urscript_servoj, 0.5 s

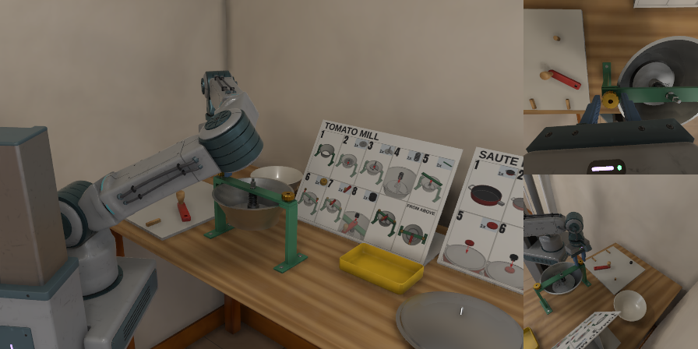R joints -81 -64 -74 115 -60 93 -128, 382 -248 186, 0 0 -100, -52 -85 0, 37. Torso joints 429. Camera -849 -505 656, 93 11 -36, 12 -99 0
servoj([-1.4147, -1.1188, -1.2848, 2.0087, -1.0476, 1.6155, -2.2329])
rq_move(168)
set_torso([0.429])

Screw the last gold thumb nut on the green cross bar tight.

servoj([-1.4152, -1.1176, -1.2862, 2.0097, -1.0473, 1.6132, -2.2400])
rq_move(254)
